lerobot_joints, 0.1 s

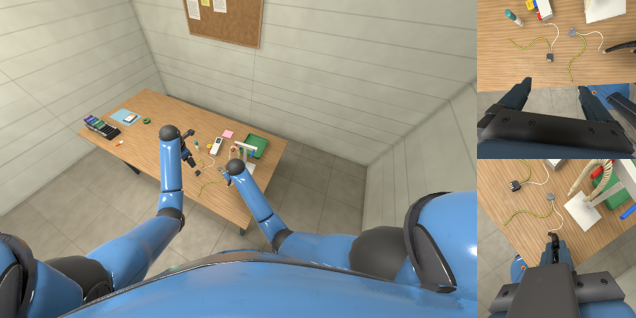R joints -29 9 101 -7 -87 -6, 520 -5 1011, 39 8 -92, 52 -84 15, 13. L joints 1 23 95 1 -108 130, 594 218 1078, 18 -2 -98, -76 -64 -13, 94. Torso joints 831. Camera 102 -6 1746, 57 -5 -82, -9 -100 0
{"right_j1.pos": -28.6, "right_j2.pos": 8.6, "right_j3.pos": 101.3, "right_j4.pos": -6.7, "right_j5.pos": -87.2, "right_j6.pos": -6.1, "right_grip.pos": 14, "left_j1.pos": 0.8, "left_j2.pos": 23.4, "left_j3.pos": 95.4, "left_j4.pos": 1.3, "left_j5.pos": -108.4, "left_j6.pos": 129.7, "left_grip.pos": 100, "t1.pos": 831.0}

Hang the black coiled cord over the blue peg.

{"right_j1.pos": -22.3, "right_j2.pos": 10.6, "right_j3.pos": 101.3, "right_j4.pos": -5.2, "right_j5.pos": -88.7, "right_j6.pos": -23.0, "right_grip.pos": 0, "left_j1.pos": 0.8, "left_j2.pos": 23.4, "left_j3.pos": 95.4, "left_j4.pos": 1.2, "left_j5.pos": -108.4, "left_j6.pos": 129.7, "left_grip.pos": 100, "t1.pos": 831.0}
